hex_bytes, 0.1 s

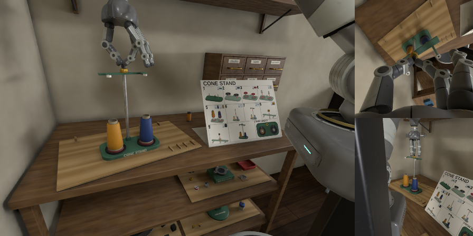R -190 44 624, 0 100 0, 100 0 -9, 1, tips 0 -13 174, 30 95 176, 0 11 176, -30 95 176. Base. Camera 1170, 2 38 93, 100 -5 0

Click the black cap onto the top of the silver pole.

800800800800800800FFF8008008008007EA8048008148098007EA804800800800
